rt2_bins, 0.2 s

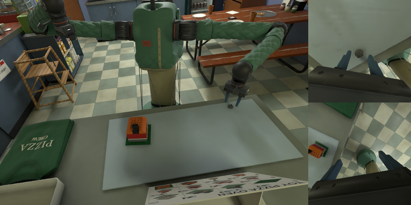R 576 -321 386, 0 0 -100, -52 -85 0, 110. L 521 524 55, 0 -1 -100, -47 -88 1, 50. Base. Camera 1290 279 715, -72 -20 -66, -20 98 -8

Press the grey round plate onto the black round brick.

0 128 128 128 128 128 128 0 126 131 126 128 128 128 139 128 128 128
